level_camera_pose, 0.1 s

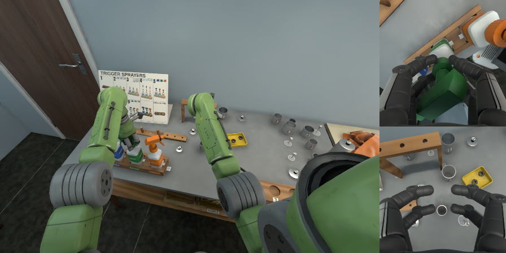R 95 604 591, 22 82 53, 92 0 -38, 25, tips 18 -21 131, 18 21 131, -18 21 131, -18 -21 131. L -264 630 466, 0 100 0, 66 0 -75, 18, tips 19 17 147, 18 -17 147, -18 -18 147, -18 18 147. Base. Head -22 48. Camera 804, 0 74 67, 100 0 0
R524651398522582553592500462025t500500500i500500500m500500500r500500500 L434657366500600500566500425018t500500500i500500500m500500500r500500500 B500500500 E500500

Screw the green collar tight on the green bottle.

R524651398522582553592500462026 L434658366500600500565500424012t500498499i500505498m500504498r500495498
